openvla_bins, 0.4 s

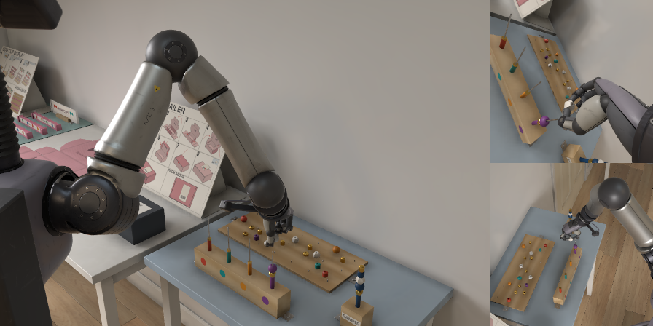R 66 169 1095, 2 91 42, 38 -39 84, 7, tips 15 24 90, 15 50 92, 6 37 59, -8 34 53. Base. Camera 764, -1 -91 -41

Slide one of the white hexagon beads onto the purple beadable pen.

126 130 120 127 129 129 18 128 128 128 128 128 128 128 128 128 128 128 128 128 128 128
